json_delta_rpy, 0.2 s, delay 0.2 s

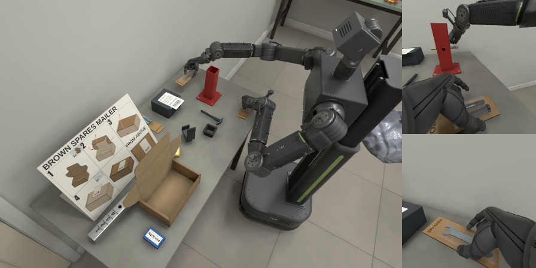R 719 -180 85, 17 52 -84, 95 -31 0, 23, tips 12 15 104, 14 63 105, 5 38 53, -9 36 47, -19 36 43. L 352 -126 43, -12 -63 -77, -98 19 0, 46, tips 13 0 104, 13 -79 105, 5 -37 63, -8 -34 56, -18 -33 50. Base. Camera 403 896 975, 12 -61 -79, -96 -28 7

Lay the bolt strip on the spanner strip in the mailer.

{"right": {"grip": 0.10}, "left": {"position": {"x": 0.7, "y": -0.6, "z": -7.7}}}
